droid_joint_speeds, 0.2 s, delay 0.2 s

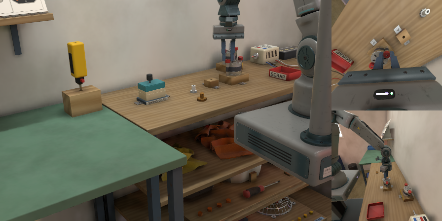R joints 7 21 6 113 -1 48 30, 505 -16 900, -2 2 -100, 51 86 1, 19. Torso joints 441. Camera -677 889 1252, 83 -44 -35, -48 -87 -4

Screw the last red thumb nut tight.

[-0.38, -0.01, -0.46, 0.02, 0.21, -0.01, 1.95, 1.00, 0.000]
